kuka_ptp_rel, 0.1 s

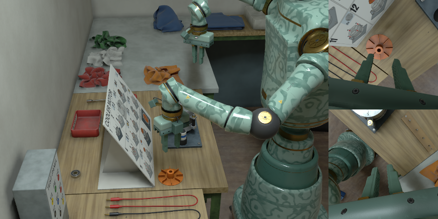R joints 114 35 -103 117 130 -97 53, 405 -119 248, -1 0 -100, 83 -55 -1, 16. L joints 62 37 -50 83 103 -125 15, 547 281 124, 2 0 -100, -88 -48 -1, 38. Torso joints 329. Base. Camera 634 1354 946, -5 -84 -53, -100 7 -1

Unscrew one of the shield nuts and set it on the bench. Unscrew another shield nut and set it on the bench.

R: PTP_REL {A1 -1.54, A2 -1.80, A3 -0.15, A4 -1.41, A5 -1.82, A6 0.96, A7 -0.06}
L: PTP_REL {A1 1.39, A2 -1.86, A3 -1.13, A4 0.88, A5 1.59, A6 -1.77, A7 -2.00}
